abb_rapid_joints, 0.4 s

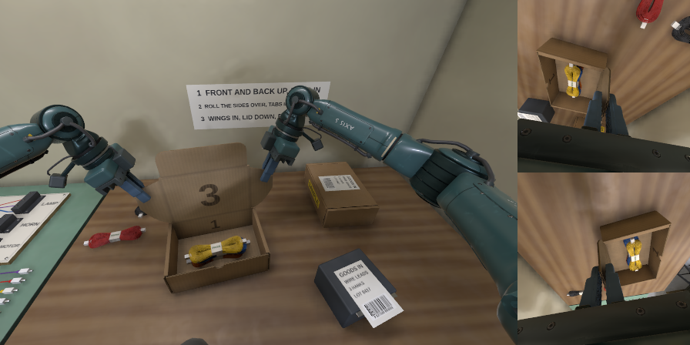R joints 76 36 -65 75 -85 88 -50, 556 -154 184, -1 42 -91, -100 4 3, 8. L joints 85 37 -81 76 -76 79 -51, 556 143 184, 0 -42 -91, 100 3 -2, 8. Torso joints 397. Base. Camera 114 -22 539, 77 -20 -60, -25 -97 0
T_ROB_R: MoveAbsJ [75.8,35.7,-65.5,75.2,-85.4,88.1,-50.4], vmax, fine, tool0;
T_ROB_R: g_MoveTo 8.1;
T_ROB_L: MoveAbsJ [84.7,37.1,-81.0,75.7,-75.5,79.4,-51.2], vmax, fine, tool0;
T_ROB_L: g_MoveTo 8.0;
Set_torso [396.6];
Set_base [0.0,0.0,0.0];

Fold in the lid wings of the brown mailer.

T_ROB_R: MoveAbsJ [73.9,42.7,-67.5,96.5,-98.5,79.2,-2.7], vmax, fine, tool0;
T_ROB_R: g_MoveTo 9.1;
T_ROB_L: MoveAbsJ [86.7,44.2,-85.2,97.0,-90.9,68.2,-1.1], vmax, fine, tool0;
T_ROB_L: g_MoveTo 9.0;
Set_base [0.1,0.2,0.0];
